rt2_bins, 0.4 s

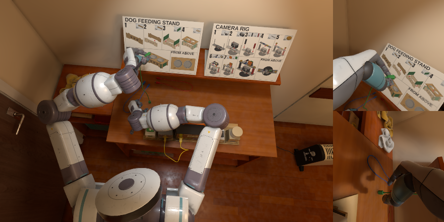R 717 56 862, 48 -43 -76, 67 74 1, 24, tips 21 27 154, 22 89 155, 9 54 93. L 796 8 1311, 56 -52 -65, -68 -73 0, 0, tips 22 -46 152, 24 -74 154, 9 -56 78. Base. Camera 160 -134 2181, 38 2 -93, 7 -100 1

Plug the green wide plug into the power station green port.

0 128 128 128 128 128 128 205 128 128 128 128 128 128 128 128 128 128 128 128 128 128 128 255 128 128 128 128 128 128 128 128 128 128 128 128
